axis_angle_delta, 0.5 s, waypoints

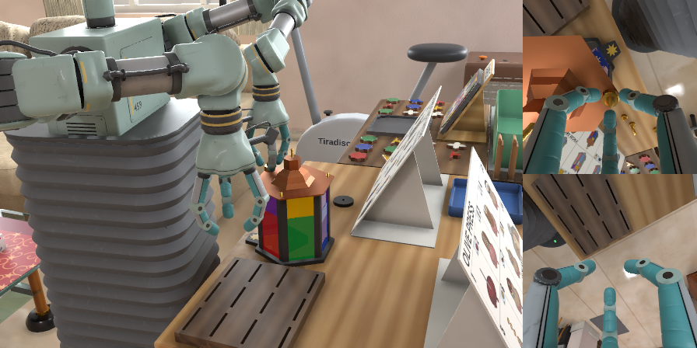R 416 -381 1020, 0 0 -100, 39 -92 0, 44, tips 0 -30 147, 26 15 147, -26 15 147. L 381 19 952, 0 0 -100, -99 14 0, 29, tips 0 23 146, 20 -11 146, -19 -11 146. Base. Camera 664 -1075 1412, -25 88 -40, 97 24 -6

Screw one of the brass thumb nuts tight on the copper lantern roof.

right position: 0.0 0.0 0.0; rotation: -0.99 -0.10 -0.02 0.1; gripper: 4.5; thumb: 0.0 0.1 0.0; index: 0.0 0.0 0.0; middle: 0.0 0.0 0.0
left position: 0.0 0.0 0.4; rotation: 0.00 0.00 1.00 78.6; gripper: 2.9; thumb: 0.0 0.1 0.0; index: 0.0 0.0 0.0; middle: 0.0 -0.1 0.1
base: -0.1 0.0 0.0
